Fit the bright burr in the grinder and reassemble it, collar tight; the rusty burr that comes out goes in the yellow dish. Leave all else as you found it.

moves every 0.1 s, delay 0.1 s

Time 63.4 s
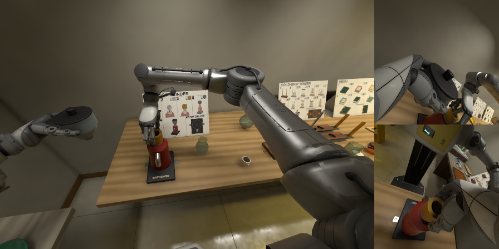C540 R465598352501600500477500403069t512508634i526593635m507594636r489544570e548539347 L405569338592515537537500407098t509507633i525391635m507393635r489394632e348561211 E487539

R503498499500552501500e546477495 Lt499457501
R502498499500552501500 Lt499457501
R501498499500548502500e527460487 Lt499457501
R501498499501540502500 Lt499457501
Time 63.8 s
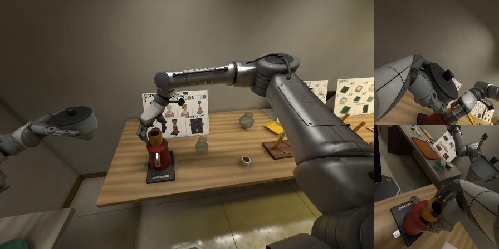C540 R465599352502600500415502447071t512508634i526595635m506594636r489543571e566529345 L405569338592515537537500407098t509507633i525391635m507393635r489394632e347561211 E487539

R501498499501534502500 Lt499457501
R501499499501531502500 Lt499457501
R502499498500526501500 Lt499457501
R502499496500522501500e499490495 Lt499457501
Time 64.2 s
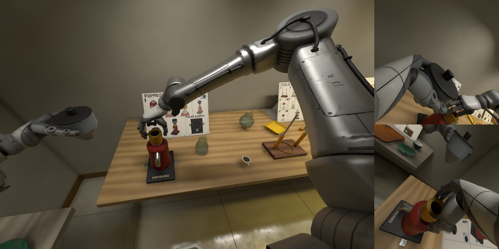C540 R465598353501600500400501499071t512508634i526595635m506594636r489543571e566507337 L405568338592515537537500407098t509507633i525391635m507393635r489394632e347560211 E487539

R502500497500521501500e518525511 Lt499457501
R503500500500522501500e520536515 Lt499457501
R503499501500529501500 Lt499457501
R501499499501540500500 Lt499457501
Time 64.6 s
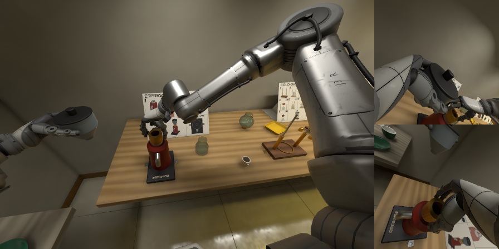C540 R465598352501600500405501532071t512508634i526595635m506594636r489543571e570510339 L405569338592515537537500407098t509507633i525391635m507393635r489394632e347561211 E487539

R499499498501548500500e478512508 Lt499457501
R499499498501552500500 Lt499457501
R500499498501552500500e454494501 Lt499457501
R501500499500552500500 Lt499457501
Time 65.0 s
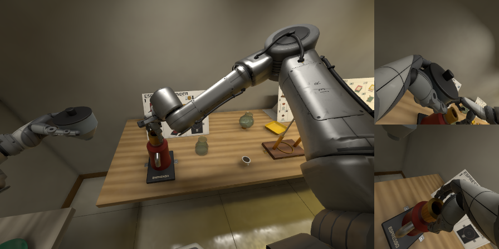C540 R465598352500600499446500584071t512508634i526595635m506594636r489543571e563516342 L405569338592515537537500407098t509507633i525391635m507393635r489394632e347561211 E487539

R502499499500552499500e446491494 Lt499457501
R502500498500552498500 Lt499457501
R501499498500552498500t501504500i500497500m500496500e447497490 Lt499457501
R501499498500552498500t501505500i500495500m500495500 Lt499457501
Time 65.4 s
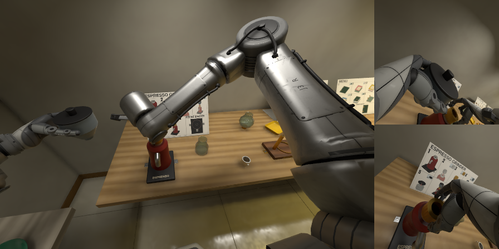C540 R465598352498600500521501598071t512508634i526595635m506594636r489543571e543513340 L405569338592515537537500407098t509507633i525391635m507393635r489394632e347561211 E487539

R501498498500539498500i500495500 Lt499457501
R502499498500519498500t500505500i500498500 Lt499457501
R502500498t501512500i499495500m500494499r500501497 Lt499457501
Rt500502500i500499500m500498499r500501500 Lt499457501
